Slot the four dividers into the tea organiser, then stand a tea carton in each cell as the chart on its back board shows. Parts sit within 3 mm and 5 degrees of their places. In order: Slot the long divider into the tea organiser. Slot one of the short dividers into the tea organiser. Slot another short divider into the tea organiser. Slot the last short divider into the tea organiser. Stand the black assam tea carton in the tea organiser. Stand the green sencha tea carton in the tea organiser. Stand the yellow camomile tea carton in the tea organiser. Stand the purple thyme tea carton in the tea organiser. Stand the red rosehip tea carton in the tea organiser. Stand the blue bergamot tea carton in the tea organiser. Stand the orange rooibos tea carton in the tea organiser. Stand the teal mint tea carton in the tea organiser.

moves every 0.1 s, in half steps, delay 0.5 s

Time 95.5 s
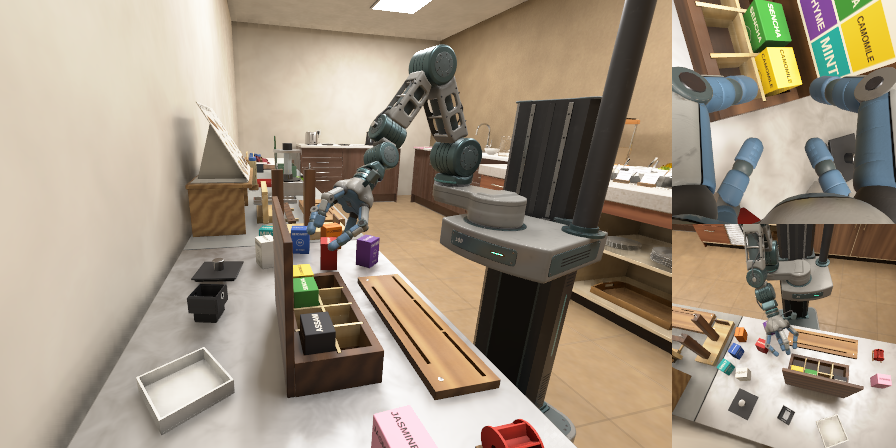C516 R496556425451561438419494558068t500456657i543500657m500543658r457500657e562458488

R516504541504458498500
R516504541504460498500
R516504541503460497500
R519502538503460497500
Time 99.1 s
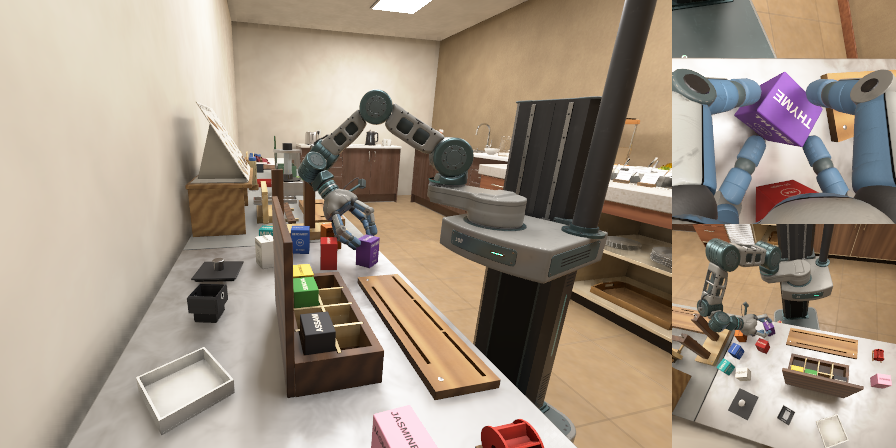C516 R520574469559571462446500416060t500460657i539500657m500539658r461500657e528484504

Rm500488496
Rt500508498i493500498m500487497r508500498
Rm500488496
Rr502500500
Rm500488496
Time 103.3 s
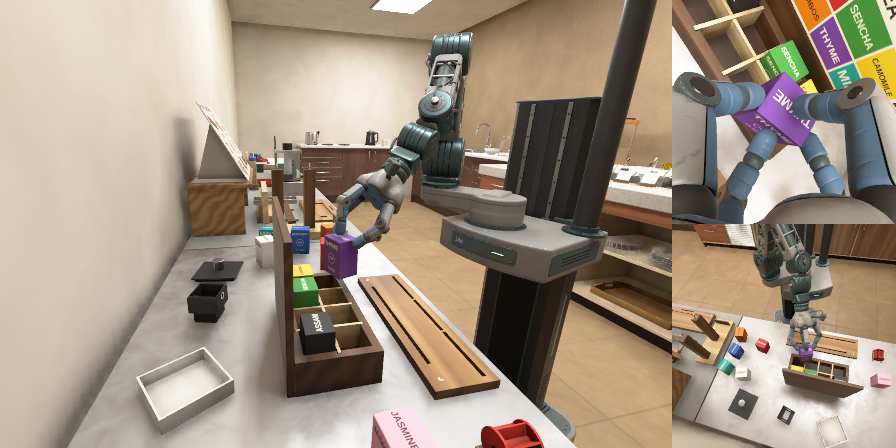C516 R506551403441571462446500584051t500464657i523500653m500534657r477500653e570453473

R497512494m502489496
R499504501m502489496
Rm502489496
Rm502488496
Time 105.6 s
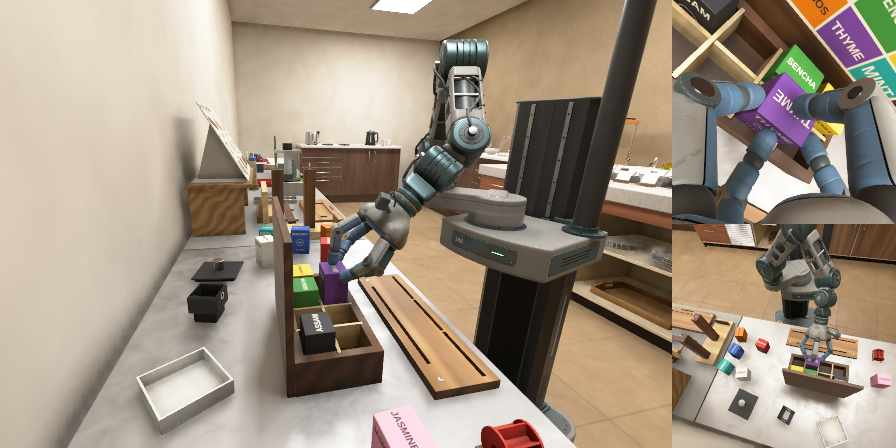C516 R504564392432571483475500597051t500464657i523500653m500534657r477500653e567464443

Rt500496500i503500500m500503500r497500500
R500500500t500496500i505500500m500504500r495500500
Rt500497500
Rt500500501i509500502r491500502
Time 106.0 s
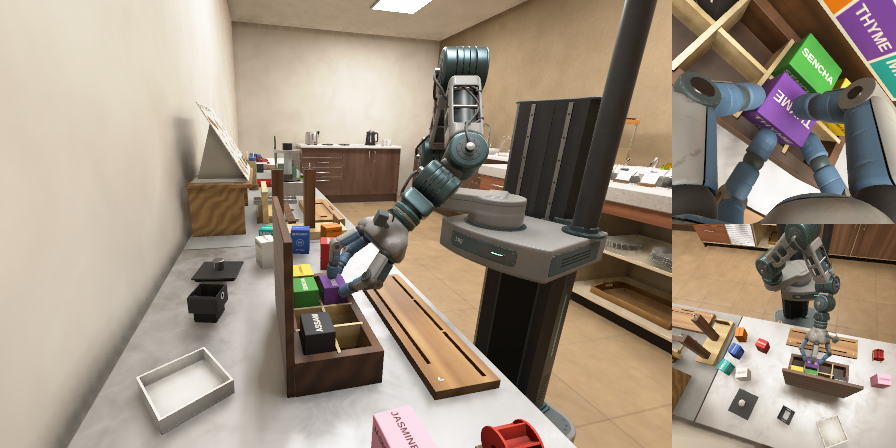C516 R504570392432571483476500597051t500465657i523500653m500534657r477500653e566468439

Ri510500503m500502500r490500503
Rt500501500i510500503r490500503
Ri506500502r489500504
Rr488500504
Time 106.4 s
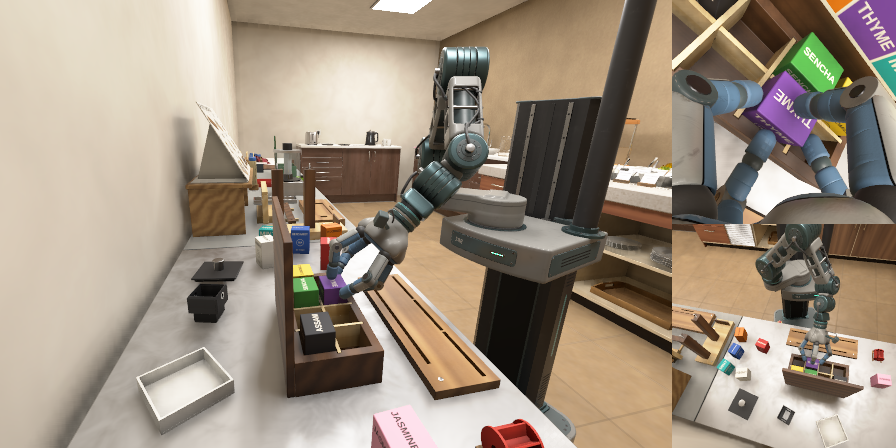C516 R504571392432571483476500597057t500461657i525500653m500537657r475500653e566468439

Rt500499500r487500504
Rr486500504
Rr484500504
Rr483500504
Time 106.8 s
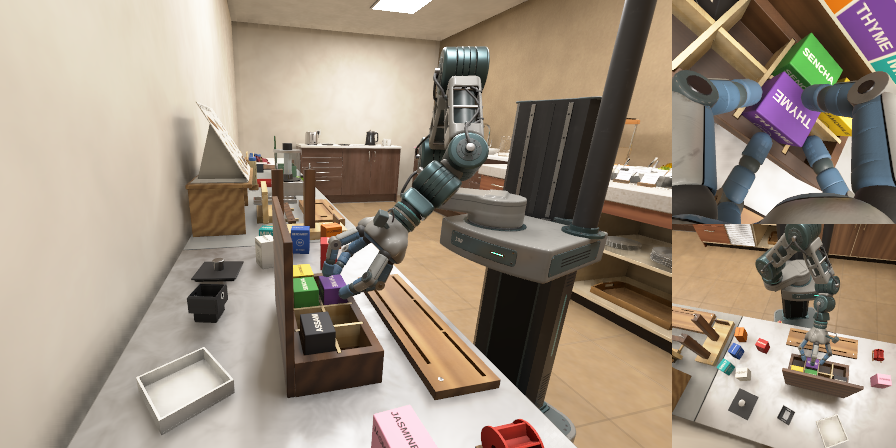C516 R504570392432571483476500597060t500461658i535500656m500540657r470500654e566468439

R503502500r482500504
R501480501r481500504
R502458507r480500504
R498450531501502499500
R494454558500506497500t500496500i505500500m500503500r500500499
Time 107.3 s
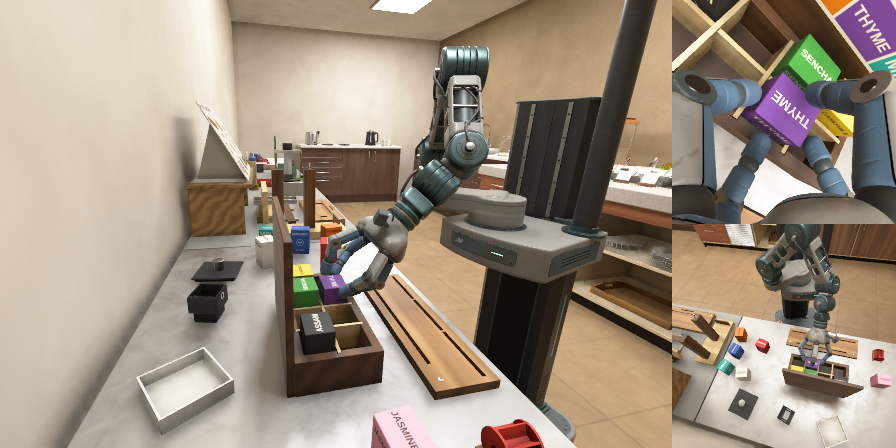C516 R503570392432571483476500597061t500460657i538500657m500540657r469500655e566468440

R492466586500508494500r506500498
R491478602500508494500m500503500r507500498
R491488608501510496500
R492494609501510496500r502500500
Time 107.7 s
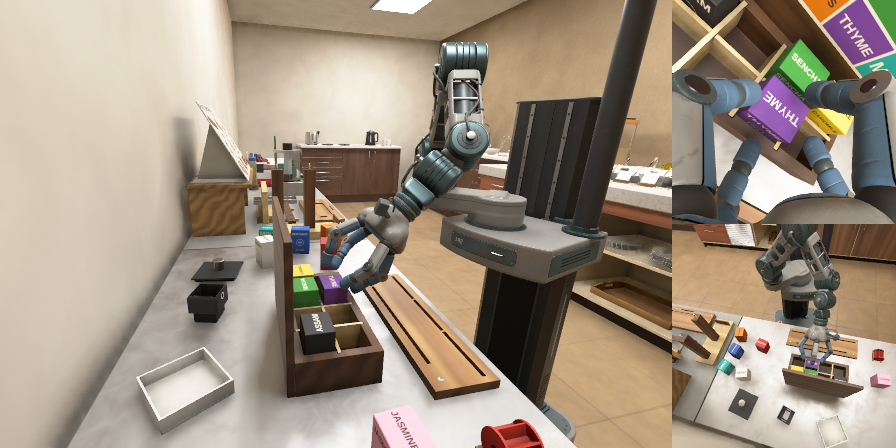C516 R504564393432571483475500597061t500460657i538500657m500540657r451500659e567465443

R492498609503508494500i501500500
R492500609501508493500
R492504609501510493500e524492565
R492508609503510494500e531498560
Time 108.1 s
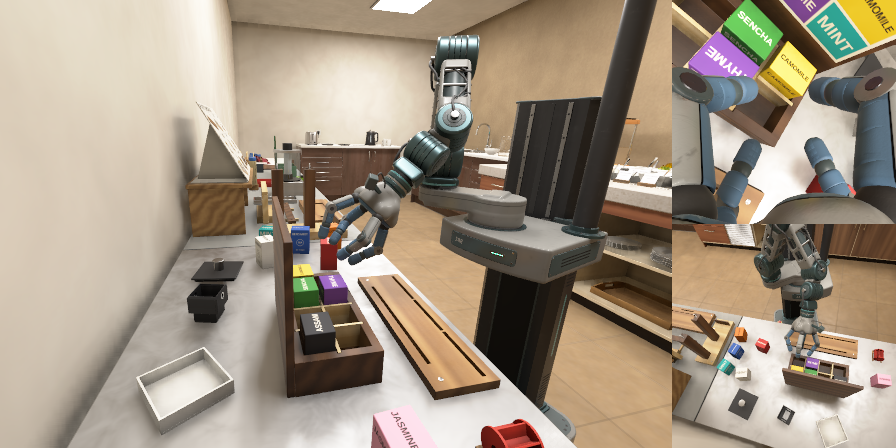C516 R502558412433573486481501598068t500456657i542500657m500543657r455500657e568458458

R492510606501508496500e528500552
R492512598500508494500e521500545
R493514577e515502531
R495514551500504497500
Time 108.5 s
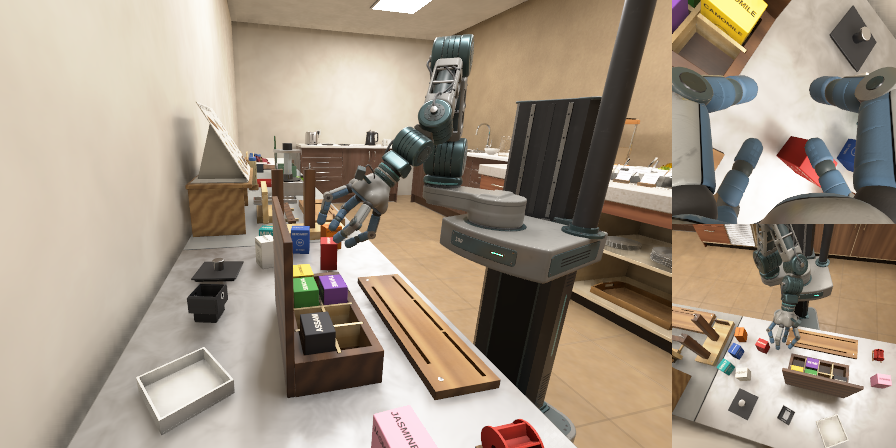C516 R501557433435576491486500599068t500456657i543500657m500543657r456500657e571454474

R499508524
R499504507501502499500
hold
hold
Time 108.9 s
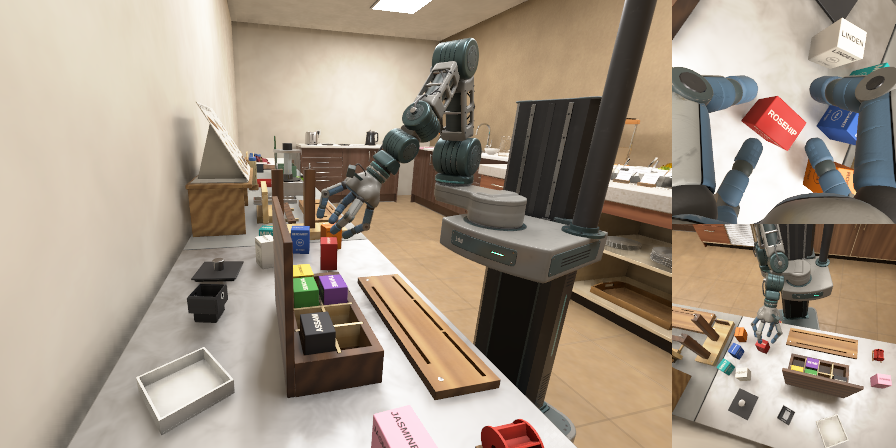C516 R499560457438578496493500600068t500456657i543500657m500543657r456500657e577454485

R500528494
R501556490499502501500
R500560492
R500548497
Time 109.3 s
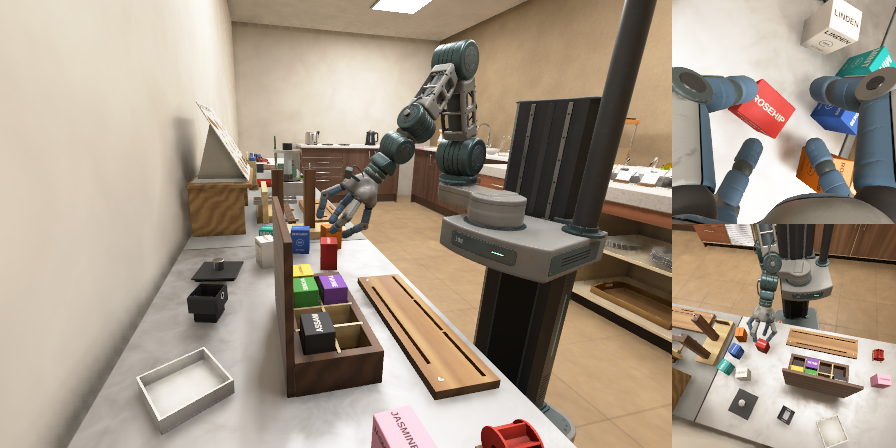C516 R499561462439579497494500600068t500456657i543500657m500543657r456500657e578455487

R501526501
R500510500
hold
Rt500505500i496500500m500495500r505500500
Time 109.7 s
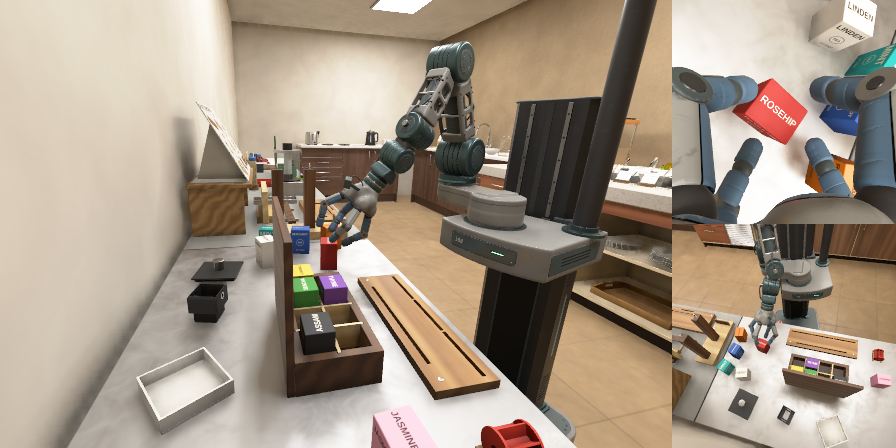C516 R499567461439579497495500600068t500456657i543500657m500543657r456500657e573457483

hold
Rm500495500r505500500
Rt500505500i496500500m500495500r505500500
Rm500495500r505500500
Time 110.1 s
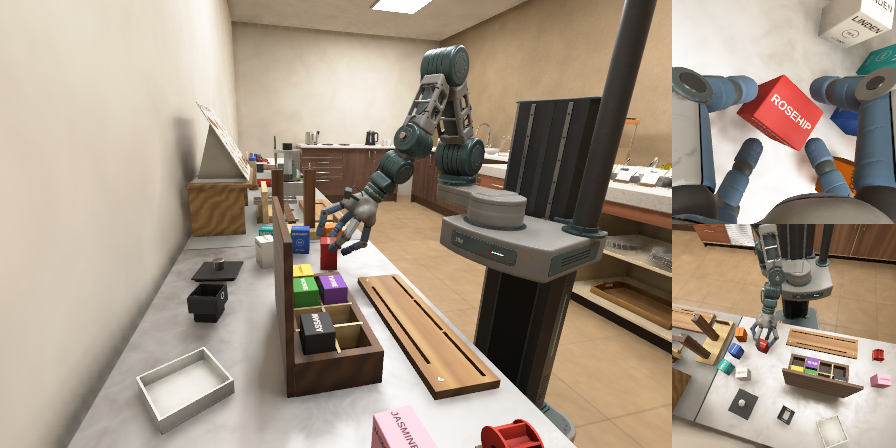C516 R499574461438579497496500600068t500456657i543500657m500543657r456500657e569460479

Rt500504500i496500500
Rt500501500i500500501m500499500r501500500
Rt500503499i496500499m500494498r505500498
Rt500506498i492500498m500489497r509500497
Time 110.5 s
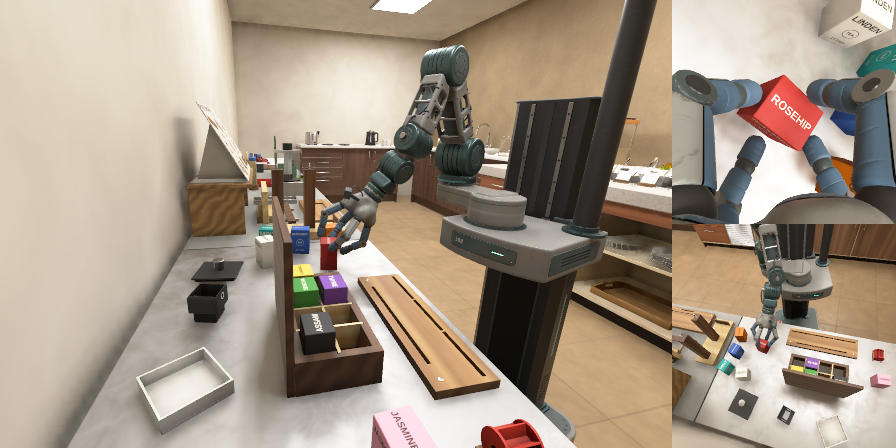C516 R499574460438579497496500600059t500461657i540500657m500539657r461500657e569460479

Rt500508497i489500496m500487495r511500496
Ri492500497m500488496
Rt500509497i494500498m500487495r506500498
Rm500487496r503500500
hold
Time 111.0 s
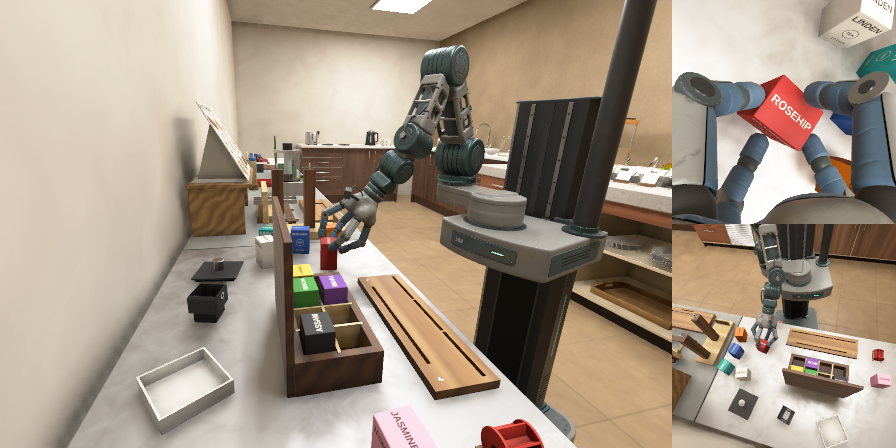C516 R499574460438579497496500600053t500464657i537500657m500536658r466500657e569460479

hold
R500470500
R500438497
R501416490501498499500
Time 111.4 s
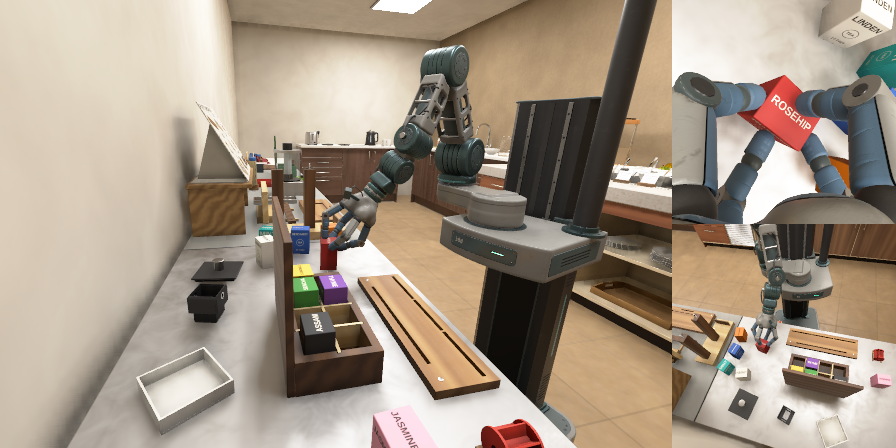C516 R499574460438579497496500600051t500465657i527500654m500535657r474500654e569460479

R501412476501496499500
R503420450500494500500
R505432425500492500500
R505450405500492500500
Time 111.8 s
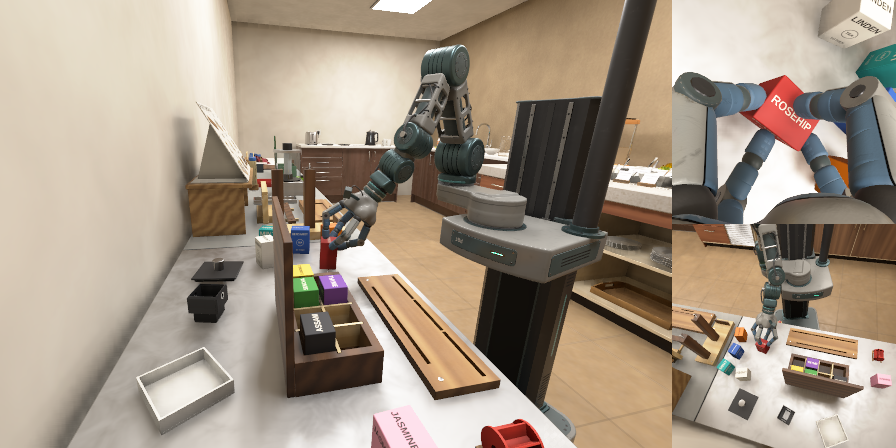C516 R499572460438579497495500600050t500465657i524500653m500535657r474500655e570459480

R505464394501494499500
R505474388501494499500
R503476387500492500500e476512447
R500476387500492500500
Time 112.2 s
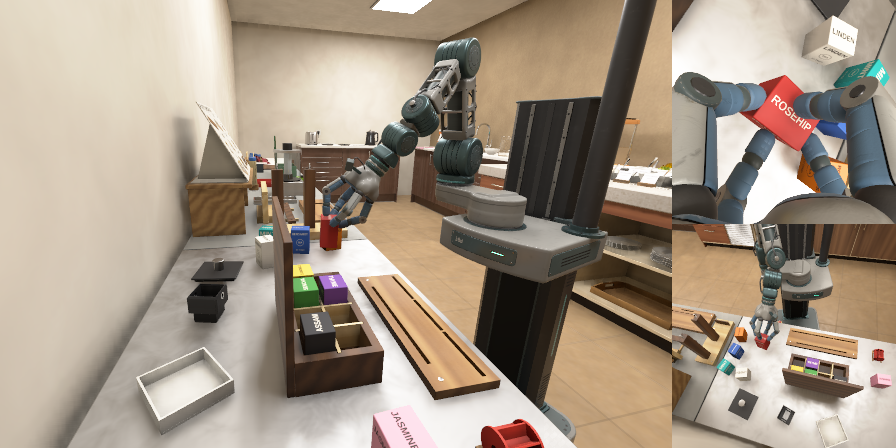C516 R500554455439579495493500600050t500465657i524500653m500535657r474500655e580453488

R499474388500492500500t500508498m501487496r503500499
R496476386500492500500m501487495
R492478387500492500500m502487495
R489484387497492500500m502487496
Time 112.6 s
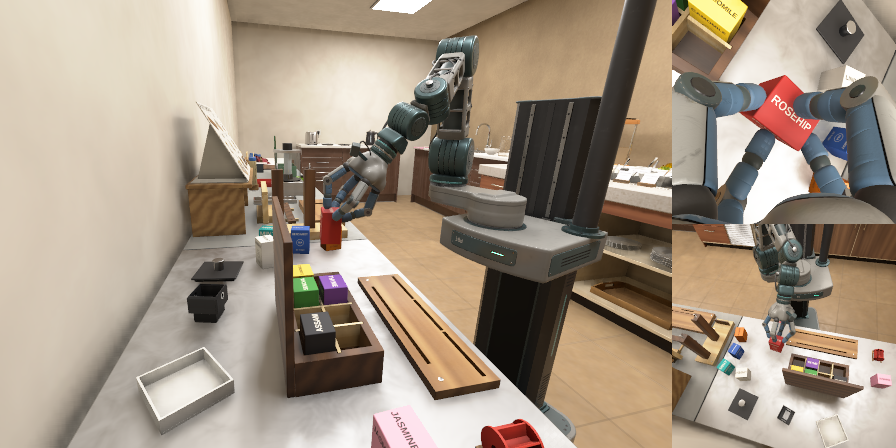C516 R501545434440580493488500599050t500465657i524500653m500535657r474500655e577453482

R485492389497492500500m502487496
R481508393500494500500m502487496
R478526399m502487496
R477552420499498501500m502487496
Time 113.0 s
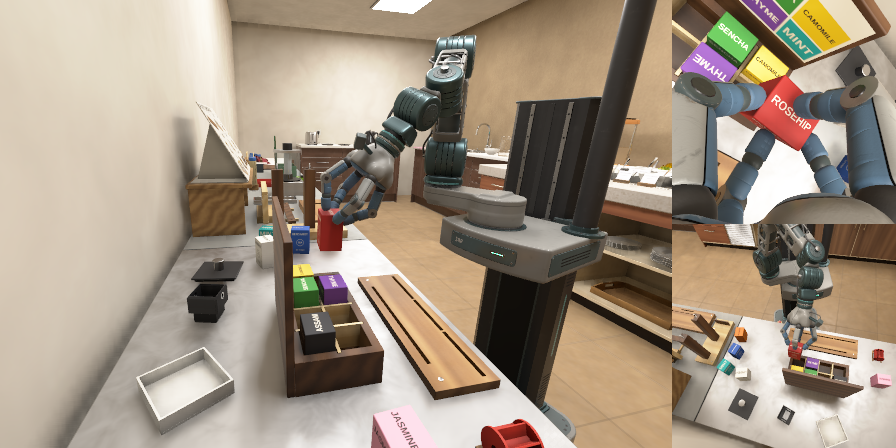C516 R500540410441580490482499598050t500465657i524500653m500535657r474500655e571456469

R482570444m502487496
R488572472m502487496e486540459
R495564487m502487496
R499542499m502487496
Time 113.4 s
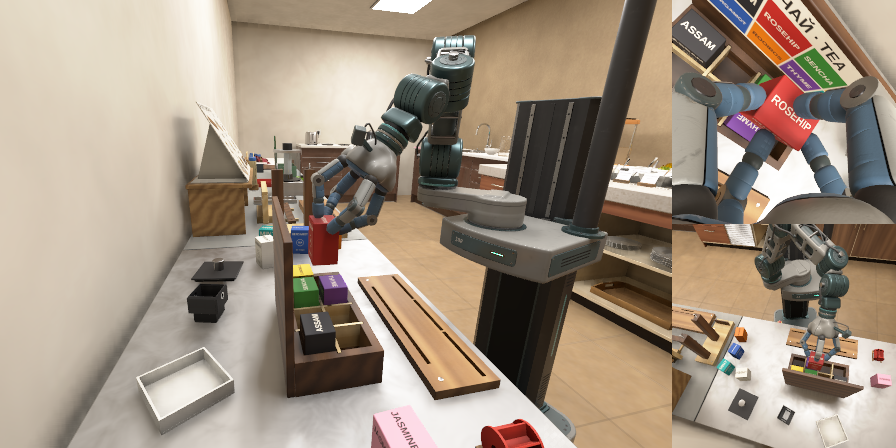C516 R497539386442580486477500597050t500465657i524500653m500535657r474500655e564460452

R499518501m502487496
R499504501m502487496
Rm502487496
R501500501m502487496
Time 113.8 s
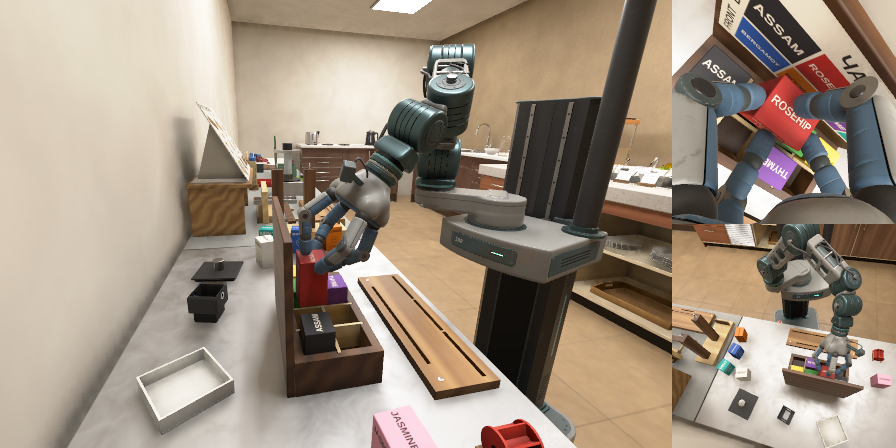C516 R493552373442580486477500597050t500465657i524500653m500535657r474500655e559469438

Rm502487496
Rm502487496
R500504500501500499500m502487496
R500508503m503487496
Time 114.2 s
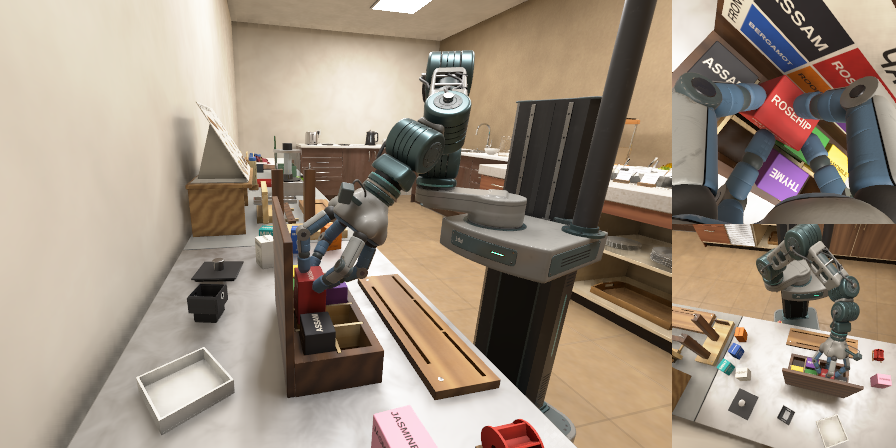C516 R493557372442580486476500597050t500465657i524500653m500535657r474500655e558471436

R500514503m503487496r502500499
R501516501m503487496
R500512500m503487496
Rm503487495
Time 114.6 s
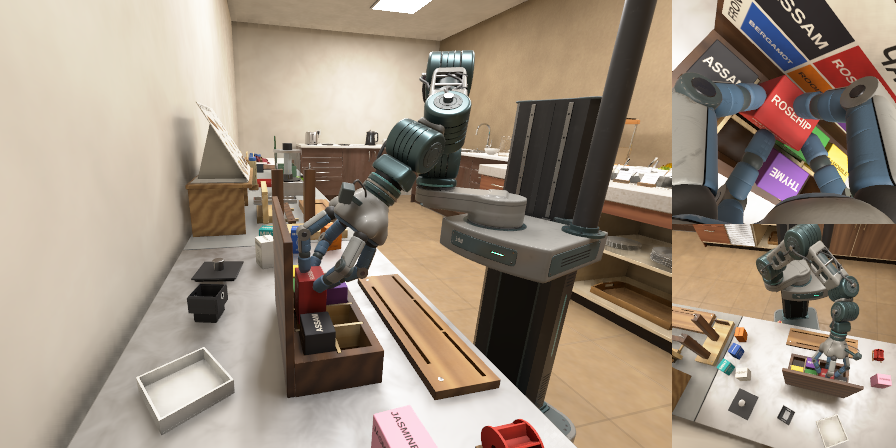C516 R493557373442580486476500597050t500465657i524500653m500535657r474500655e559471436

Rm503487495
R500498500m503487495
Rm503487496
Rm503487496
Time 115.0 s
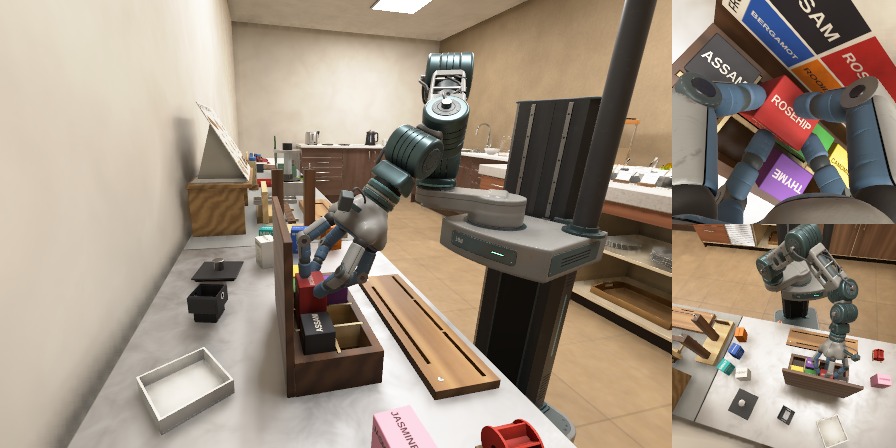C516 R493560373442580486476500597050t500465657i524500653m500535658r474500655e558472435

R500508500m503487496
R500524500m503487495
R500530500m503487495
R500522500m503487495
R500510500t500504499m501493498r501500499
R500504500t500501500m500500501r500500501
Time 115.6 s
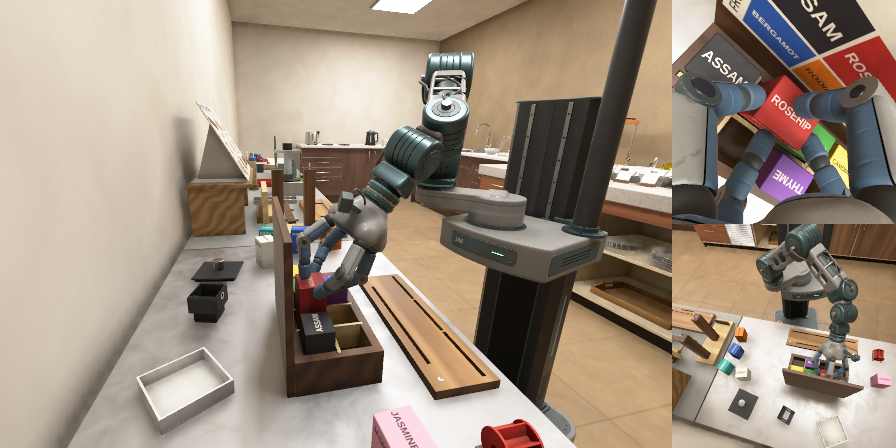C516 R493560373442580486476500597050t500465657i524500653m500535657r474500655e558472435

Rt500498500i502500500m500502500r498500500
Rt500496500i504500500m500504500r496500500
hold
hold
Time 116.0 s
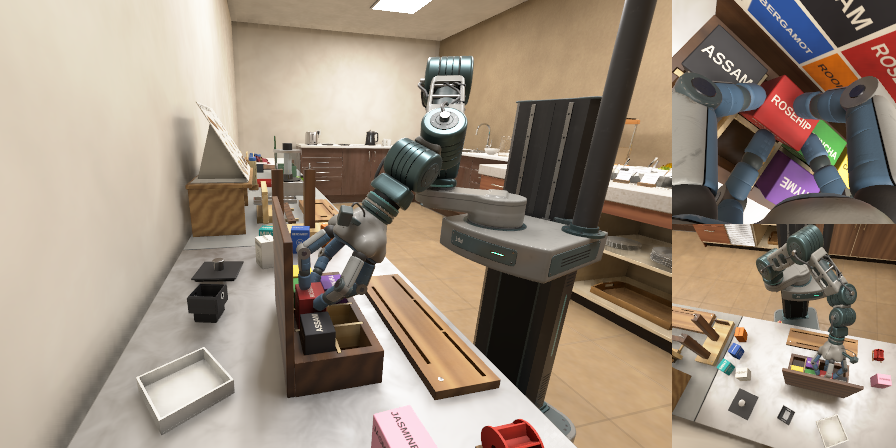C516 R493565373442580486476500597050t500465657i524500653m500534657r474500655e558474434

Rt500501500
hold
Rm500503500
hold
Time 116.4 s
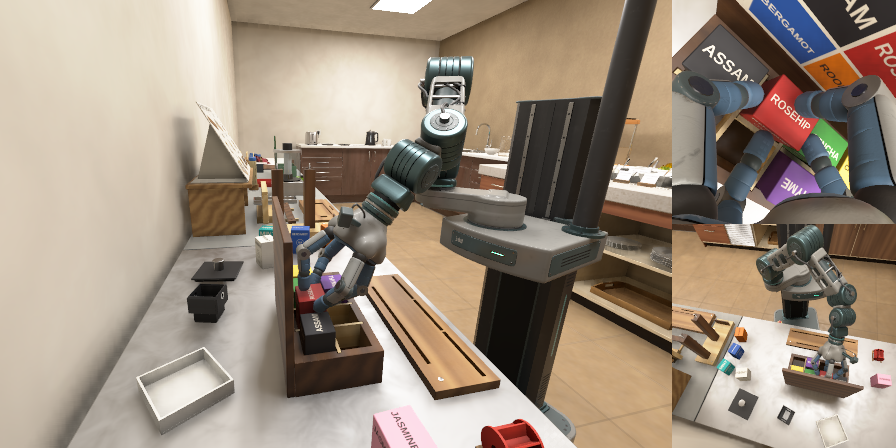C516 R493566373442580486476500597056t500462657i527500653m500537657r472500655e557474433

hold
Rm500503501
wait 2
R499474501500502500500m500503501
R500452506500506500500
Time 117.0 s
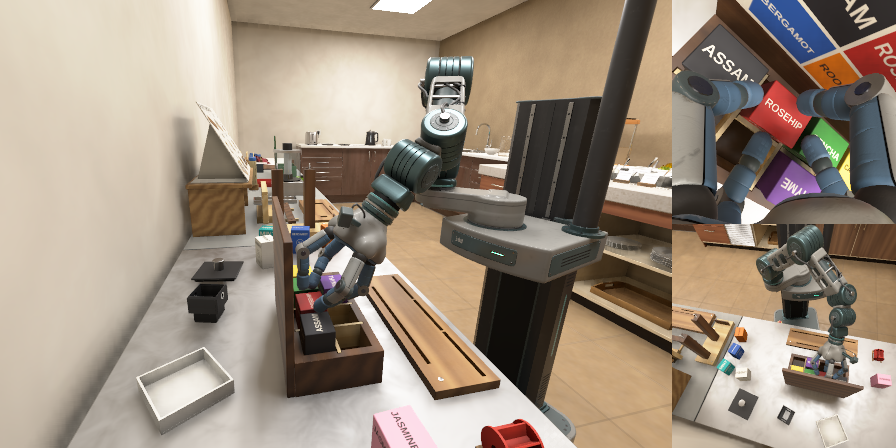C516 R493566373442580486476500597057t500462657i528500653m500538657r470500655e557474433

R509446525501516501500i504500502m500500501r495500501
R518458548503528503500t500495500i512500503m500503500r489500502
R520472569503536503500t500494500i513500503r488500502
R519486582503538503500i510500502
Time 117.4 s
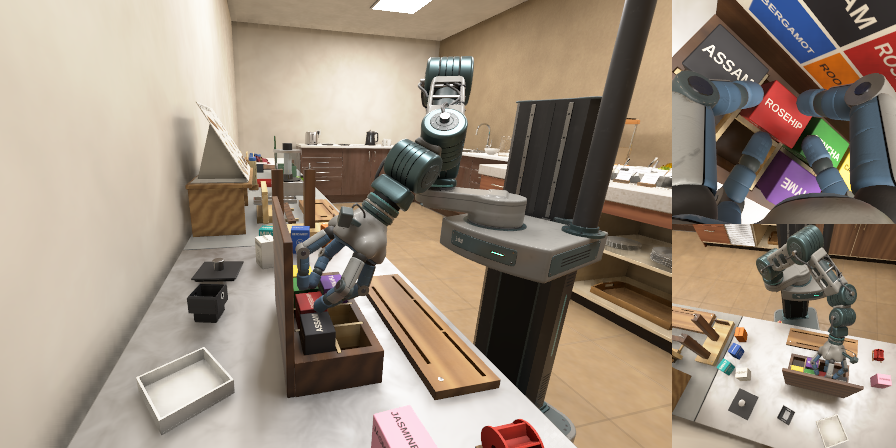C516 R493565373442581486476500597058t500462657i528500653m500539657r470500655e557474433

R512496589504540504500i506500501r495500501
R508500590504540504500i503500501
R503504589504540504500
R499506591503540503500
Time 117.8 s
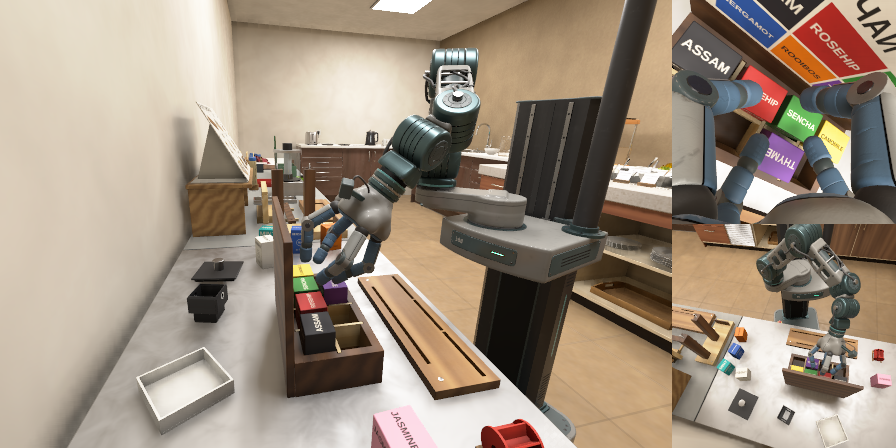C516 R496555380440580495490499600063t500460657i535500655m500541658r464500656e560470436

R493506588503538503500i501500500e496510510
R491506588504538504500
R488506588504538504500
R483508587503538503500
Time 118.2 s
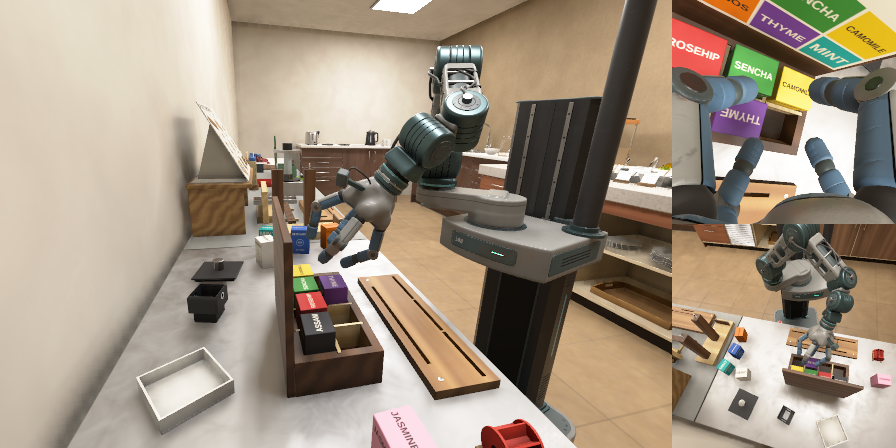C516 R498554399439578514519497598068t500456657i542500657m500543658r457500657e563467440

R481508587503540503500
R479506588504540504500
R476506585503538503500
R472506587503538503500
